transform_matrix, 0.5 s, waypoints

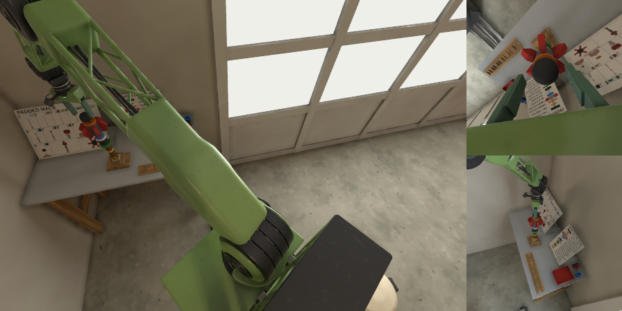R 1007 111 388, 0 0 -100, 81 58 0, 74. Base. Camera -8 142 1066, 43 -42 -80, -70 -71 0
matrix: -0.582 0.813 -0.001 1.007 0.813 0.582 -0.002 0.111 -0.001 -0.002 -1.000 0.388; gripper: 0.074
base: 0.000 0.000 0.000

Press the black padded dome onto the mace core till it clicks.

matrix: -0.583 0.813 -0.001 0.973 0.813 0.583 -0.002 0.159 -0.001 -0.002 -1.000 0.460
